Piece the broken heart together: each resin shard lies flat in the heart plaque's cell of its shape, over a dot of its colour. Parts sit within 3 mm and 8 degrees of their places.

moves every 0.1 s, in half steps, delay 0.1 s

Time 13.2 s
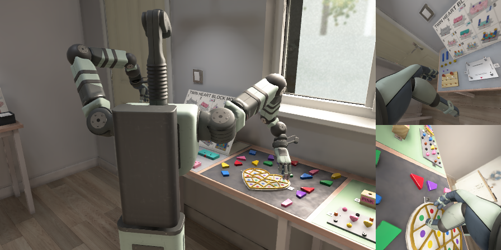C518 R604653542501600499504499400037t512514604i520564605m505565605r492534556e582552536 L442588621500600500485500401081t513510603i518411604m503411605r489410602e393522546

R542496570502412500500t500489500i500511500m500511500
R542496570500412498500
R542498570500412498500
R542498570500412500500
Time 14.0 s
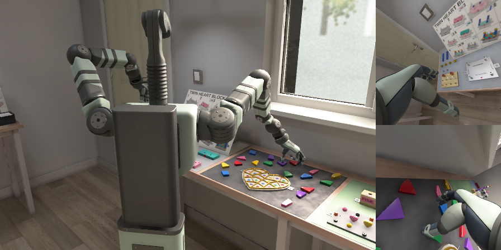C518 R622653573500600500597500477066t512500604i520579605m505579605r492534556e571550545 L442588621500600500485500401081t513510603i518411604m503411605r489410602e393522546

R537512563502422498500
R533510551502434498500
R524506537502450500500
R514506524500468500500
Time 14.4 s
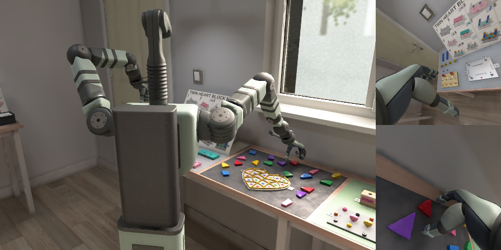C518 R630656588501600499593499537066t512500604i520579605m505579605r492534556e576554543 L442588621500600500485500401081t513510603i518411604m503411605r489410602e393522546

R506502511500484500500
R500500502
hold
hold
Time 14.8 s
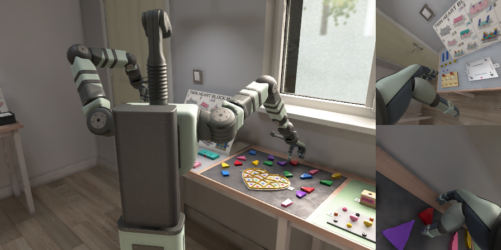C518 R632657591501600499588500547066t512500604i520579605m505579605r492534556e577555543 L442588621500600500485500401081t513510603i518411604m503411605r489410602e393522546

hold
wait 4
R498510498t500504500i500496500m500496500
R497522496502502500500t500507500i500493500m500493500
R498524498t500510500i500490500m500490500
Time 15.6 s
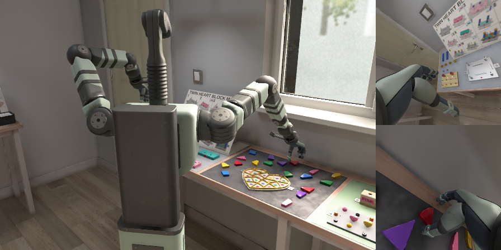C518 R632659590501600499588500547063t512501604i520577605m505577605r492534556e577557544 L442588621500600500485500401081t513510603i518411604m503411605r489410602e393522546

R498518500t500511500i500489500m500489500
R498508498t500511500i500489500m500488500
R497502496t500511500i500489500m500488500
Rt500510500i500489500m500489500
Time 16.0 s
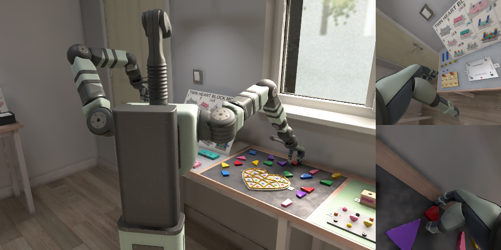C518 R632662590501600500589499546037t513514605i520564605m505564605r492534556e577559544 L442588621500600500485500401081t513510603i518411604m503411605r489410602e393522546

Rt501500500i500499500m500495500
Rt500501500i500499500m500500499
R498496498t501506499i499497499m500499499r500500498
R498480498t500509498
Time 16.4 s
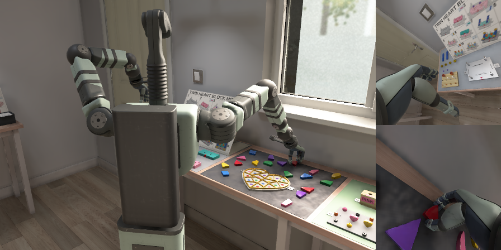C518 R631662590501600500589499546033t513514605i520561606m505559605r492534556e577559544 L442588621500600500485500401081t513510603i518411604m503411605r489410602e393522546

R497464496500502500500t500509498i499495499m500497499r500500497
R494456489500512500500m500496499
R488456478500524500500i499494499r500500498
R478460465500542500500t501507499r500500498
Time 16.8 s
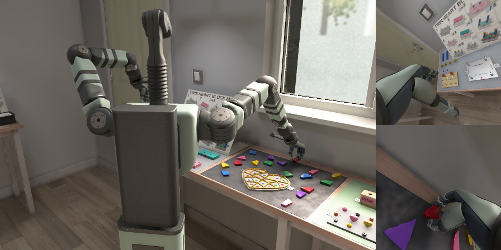C518 R631655589501600500591500541031t512516604i520561606m505559605r492534553e575552543 L442588621500600500485500401081t513510603i518411604m503411605r489410602e393522546

R472466452500560502500r500500498
R466478443500572502500
R463492435500580500500r500500498
R461498434498582500500
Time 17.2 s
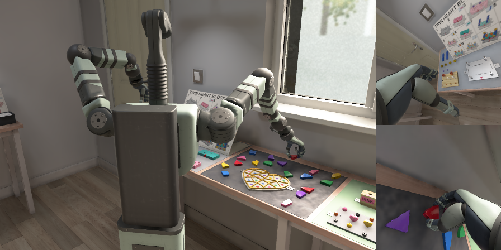C518 R626650580500600500600500504031t513516604i520561606m505559605r492534551e572547543 L442588621500600500485500401081t513510603i518411604m503411605r489410602e393522546

R463500433498582500500
R463500435500582500500r500501499
R461502435500582500500
R461502434500582502500
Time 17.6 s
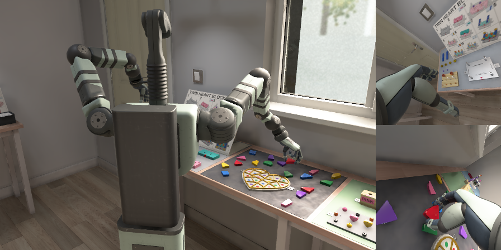C518 R618649567501600500585500447031t513516604i520561606m505559605r492534549e570548545 L442588621500600500485500401081t513510603i518411604m503411605r489410602e393522546

R463500433500582502500
R463498435498582500500
R463500435498580500500
R463506433500580502500
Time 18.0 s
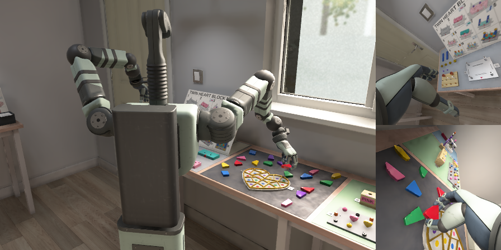C518 R609649551501600500532499405031t513516604i520561606m505559605r492535549e577551541 L442588621500600500485500401081t513510603i518411604m503411605r489410602e393522546

R463510435500580502500
R466516443498572500500
R472520452498560500500
R480522463500544500500
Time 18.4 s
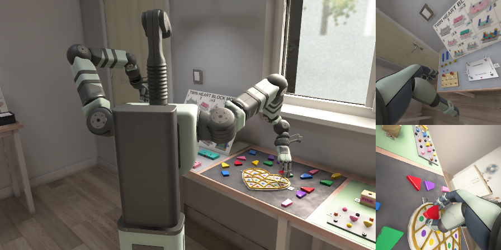C518 R603652539501600499482499402031t513516604i520561606m505559605r492535549e585553532 L442587621500600500485500401081t513510603i518411604m503411605r489410602e393522546

R484520476500530500500
R492510487500516500500
hold
R498498498
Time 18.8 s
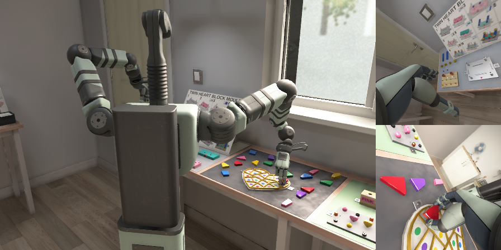C518 R600656534501600499459499409031t513516604i520561606m505559605r492535549e590557526 L442587621500600500485500401081t513510603i518411604m503411605r489410602e393522546

hold
hold
R498502498499500496500
R498504498499502494500
R496506499
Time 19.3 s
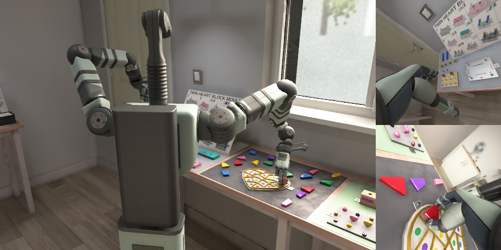C518 R600656534502600498458500409031t513516604i520561606m505559605r492535549e590557526 L442588621500600500485500401081t513510603i518411604m503411605r489410602e393522546

R497506496500500498500
R497504496
R498502498
hold
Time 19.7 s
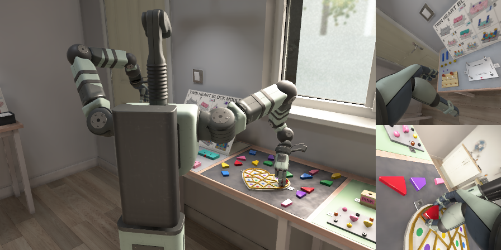C518 R599658534504600498458500409031t513516604i520561606m505559605r492535549e590558526 L442588621500600500485500401081t513510603i518411604m503411605r489410602e393522546

R500500498
Rt499507499r500501499
hold
Rt500506499i500496499m500498499
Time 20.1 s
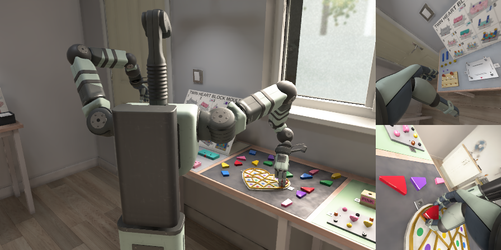C518 R600658534504600498458500409031t512516604i520560606m505559605r492536548e590558526 L442588621500600500485500401081t513510603i518411604m503411605r489410602e393522546

Rt501502500i500499500m500499500r500499500
Rt501500500i500501500m500501500r500499501
Rt501499500
Ri500502500m500501500
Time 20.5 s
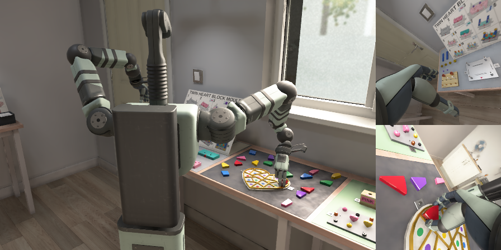C518 R600658534504600498458500409033t512514604i520561606m505559605r492535549e590558526 L442588621500600500485500401081t513510603i518411604m503411605r489410602e393522546

Rt500499500m500502500
R498498498t500497500i500503500m500504500
Rt500496500i499507500m500509500r500500502
Ri500505500m500509500r500499504
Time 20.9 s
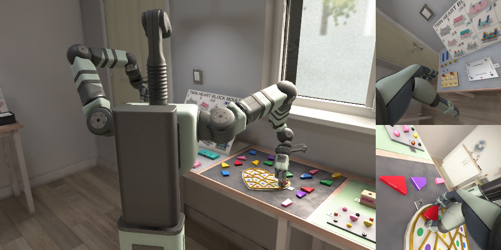C518 R600658534504600498458500409039t512512604i520565606m505563605r492535549e590558526 L442588621500600500485500401081t513510603i518411604m503411605r489410602e393522546

Rt500499500i500503500m500505500r500499505
R498496498t500501500m500501500r500499504
R498482498
R498470498r500500502
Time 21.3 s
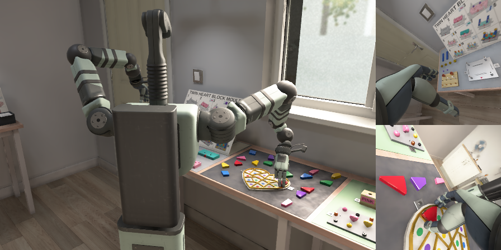C518 R600657534504600498458500409044t513511604i520568606m505568605r492534554e590557525 L442588621500600500485500401081t513510603i518411604m503411605r489410602e393522546

R498474498m500499500
hold
hold
hold
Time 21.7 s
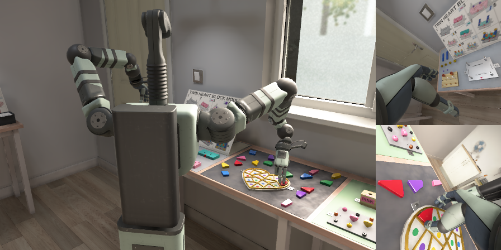C518 R599653534504600498458500409043t513511604i520568606m505567605r492534556e590555525 L442587621500600500485500401081t513510603i518411604m503411605r489410602e393522546

R504486501500488500500t500496500i500503500m500504500e486484516
R511474504500474500500t500493500i500507500m500507500e472468527
R516478510500454500500t500490500i500510500m500510500
R523490515500438500500t500488500i500511500m500511500
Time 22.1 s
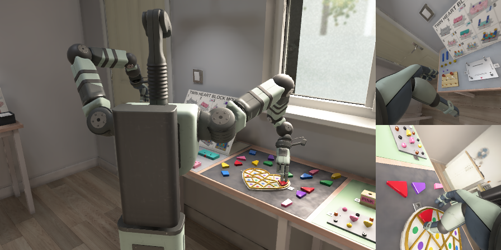C518 R602650535503600499476500403055t512506604i520574606m505573605r492534556e586550529 L442588621500600500485500401081t513510603i518411604m503411605r489410602e393522547

R529496517500426500500t500490500i500509499m500510500
R534500519500418500500
R534500519500416500500i500503500
R534498519500416502500
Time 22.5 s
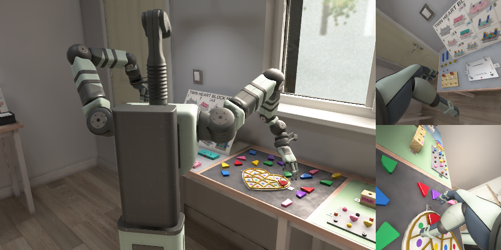C518 R608650539503600500526499403073t512496604i520582605m505583605r492534556e581548534 L442588621500600500485500401081t513510603i518411604m503411605r489410602e393522547

R534496521500414502500
R534498521502414500500
R534498521500414500500
R536498520500416500500
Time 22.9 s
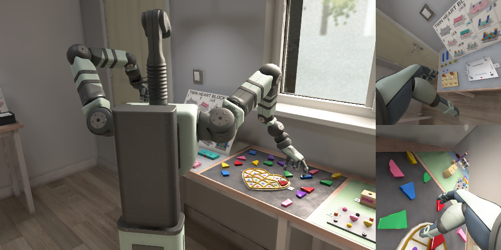C518 R615650544500600501578500438075t512496604i520583606m505583605r492534556e578543534 L442588621500600500485500401081t513510603i518411604m503411605r489410602e393522546

R536498520500414500500
R534500521500414498500
R534506521500414498500
R534512521500416498500
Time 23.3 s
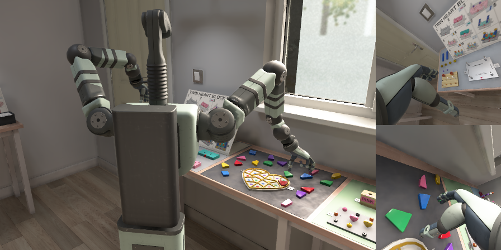C518 R623650549500600500600500496075t512496604i520583606m505583605r492534556e580539527 L442588621500600500485500401081t513510603i518411604m503411605r489410602e393522546

R532516519500424498500
R525520516500434498500
R518520511500450498500
R510518509500466500500
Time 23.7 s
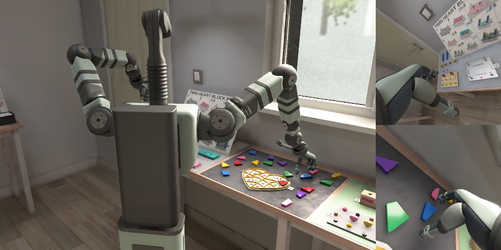C518 R630655553501600499587500550075t512496604i520583606m505583605r492534556e587543517 L442587621500600500485500401081t513510603i518411604m503411605r489410602e393522547

R503510504500484500500
hold
hold
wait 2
R498510500t500504500i500497500m500496500
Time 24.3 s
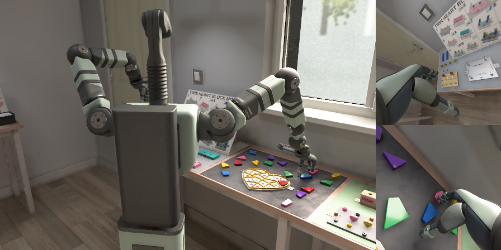C518 R630657554501600499583500556075t512496604i520583606m505583605r492534556e589545517 L442588621500600500485500401081t513510603i518411604m503411605r489410602e393522547

R498520500t500507500i500494500m500493500
R498522498t500510500i500491500m500490500
R498516498t500511500i500490500m500489500
R498508498t500512500i500490500m500488500
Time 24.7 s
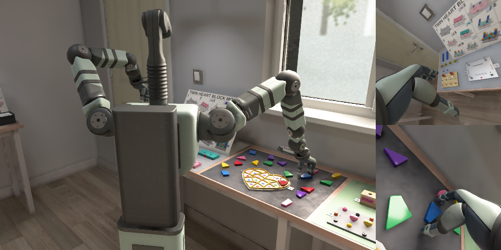C518 R630661554501600499583500556059t513504605i520576606m505575605r492534556e590548518 L442588621500600500485500401081t513510603i518411604m503411605r489410602e393522547

Rt500512500i500490500m500488500
Rt500505500i500490500m500495500
Rt500498500i500496500m500501500
Rt500501500i500500499m500499500
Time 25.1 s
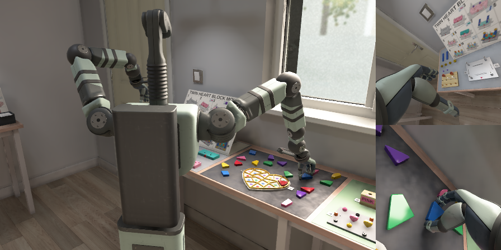C518 R630662554501600499583500556043t513511605i520566606m505567606r492534556e590549518 L442588621500600500485500401081t513510603i518411604m503411605r489410602e393522547

R498496498t501507499i499499499m500497499r500500498
R498480498t501509499i499498499m500495499
R496464499r500500497
R484456501500498500500t500507499i500496500
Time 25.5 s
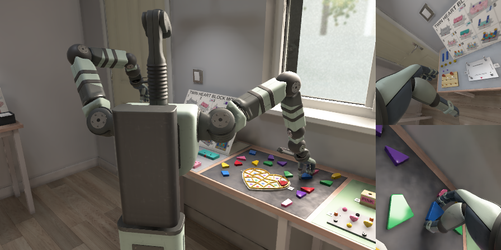C518 R630659554501600499583500556042t513511604i520566605m505567605r492534554e589546517 L442588621500600500485500401081t513510603i518411604m503411605r489410602e393522547

R468458503r500500498e481462493
R444462507500496500500m500495499r500500498
R425468510500494500500r500500498
R411480513500494500500
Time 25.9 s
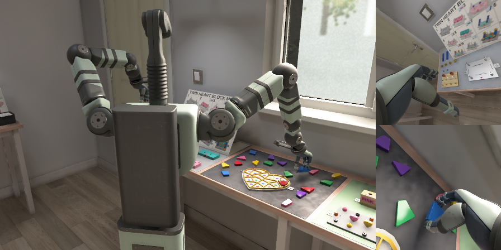C518 R624652555500600499582500557042t513511604i520566605m505567605r492534552e585539516 L442587621500600500485500401081t513510603i518411604m503411605r489410602e393522547

R403492514500494500500r500500498
R399498515500494500500
R397500515500494500500
R399504515500492500500
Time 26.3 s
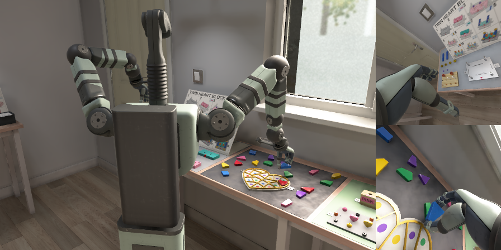C518 R604650558501600499579500561042t513511604i520566605m505566605r492534550e579534522 L442588621500600500485500401081t513510603i518411604m503411605r489410602e393522547

R401510514500492500500r500501499
R411516513500494500500
R425520510500496502500
R445520509500496502500
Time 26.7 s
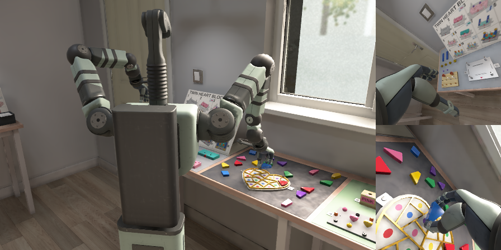C518 R581652562501600499576500565042t513511604i520566605m505566605r492535549e566535539 L442588621500600500485500401081t513510603i518411604m503411605r489410602e393522547

R464518504500498500500
R482512501
hold
hold
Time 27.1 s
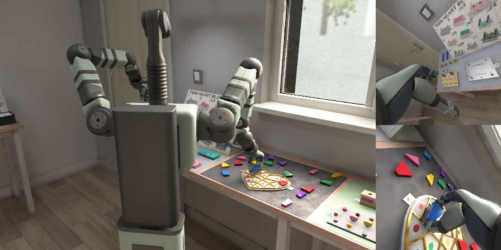C518 R574656563500600499575500566042t513511604i520566605m505566605r492535548e561538545 L441588621500600500485500401081t513510603i518411604m503411605r489410602e393522546

hold
hold
hold
R502498500e510502496
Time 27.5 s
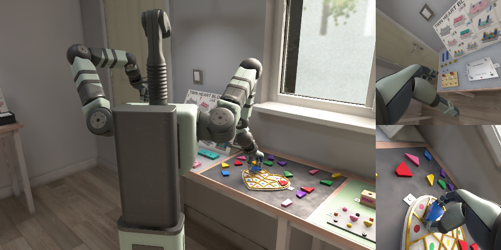C518 R574656563500600499575500566042t513511604i520566605m505566605r492535548e561538545 L442588621500600500485500401081t513510603i518411604m503411605r489410602e393522546

hold
R502498498
hold
hold
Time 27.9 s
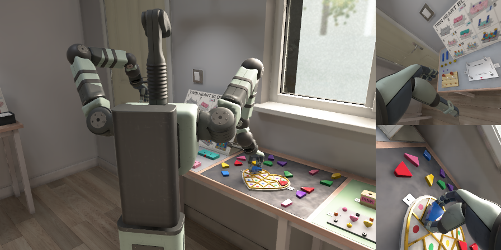C518 R575656563500600499575500566042t513511604i520566605m505566605r492535548e563538544 L442588621500600500485500401081t513510603i518411604m503411605r489410602e393522547

R498502498500496498500t499508500i500497500r500501500
R498506498498494498500
R498508498
R500508498
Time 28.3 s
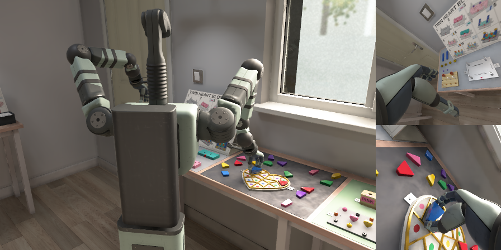C518 R574657563501600498573500568042t512511605i520566605m505566605r492536548e563539545 L441588621500600500485500401081t513510603i518411604m503411605r489410602e393522547

R500506498
R500504498
hold
R500500498
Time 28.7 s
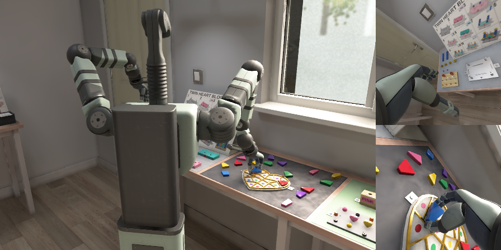C518 R574658563501600498573501568042t512511605i520566605m505566605r492536548e563541545 L442588621500600500485500401081t513510603i518411604m503411605r489410602e393522547

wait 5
R498500498
Rt501508499
hold
hold
Rt500504500i500499500m500498500
